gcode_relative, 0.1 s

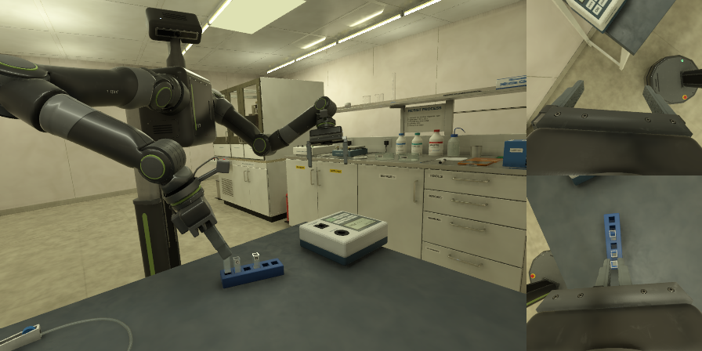R 357 -524 72, 40 19 -90, 44 -90 0, 12. L 597 -60 177, -2 -40 -92, -97 21 -8, 110. Camera 524 -994 299, -16 97 -17, 99 15 -6

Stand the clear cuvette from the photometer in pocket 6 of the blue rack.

T1 G91 G1 X0.0 Y-0.3 Z-1.7 A0.0 B0.0 C0.0 S8.9
